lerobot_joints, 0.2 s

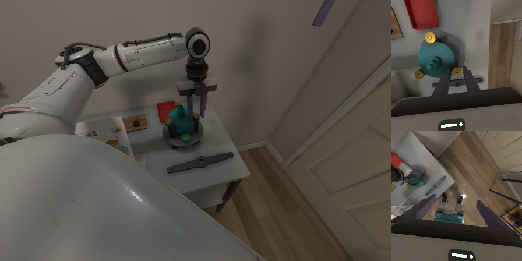R joints 147 -3 -124 45 152 -111 42, 439 -31 1335, 0 0 -100, 0 -100 0, 128. L joints 89 53 -81 99 90 -98 98, 474 278 1000, 0 0 -100, 78 -62 0, 37. Torso joints 395. Base. Head 35 48. Camera 135 45 1363, 55 38 -74, 57 -82 0
{"right_j1.pos": 146.8, "right_j2.pos": -3.1, "right_j3.pos": -123.5, "right_j4.pos": 44.9, "right_j5.pos": 152.5, "right_j6.pos": -110.5, "right_j7.pos": 42.0, "right_grip.pos": 100, "left_j1.pos": 88.6, "left_j2.pos": 53.0, "left_j3.pos": -81.2, "left_j4.pos": 98.9, "left_j5.pos": 90.3, "left_j6.pos": -97.7, "left_j7.pos": 97.6, "left_grip.pos": 29, "t1.pos": 395.4, "forward.pos": 0.0, "left.pos": 0.0, "turn_left.pos": 0.0, "pan.pos": 34.9, "tilt.pos": 48.0}

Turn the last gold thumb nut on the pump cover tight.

{"right_j1.pos": 146.7, "right_j2.pos": -3.1, "right_j3.pos": -123.5, "right_j4.pos": 45.0, "right_j5.pos": 152.5, "right_j6.pos": -110.4, "right_j7.pos": 42.0, "right_grip.pos": 100, "left_j1.pos": 88.9, "left_j2.pos": 53.0, "left_j3.pos": -81.7, "left_j4.pos": 98.9, "left_j5.pos": 90.4, "left_j6.pos": -97.5, "left_j7.pos": 127.6, "left_grip.pos": 29, "t1.pos": 395.7, "forward.pos": 0.0, "left.pos": 0.0, "turn_left.pos": 0.0, "pan.pos": 34.9, "tilt.pos": 48.0}
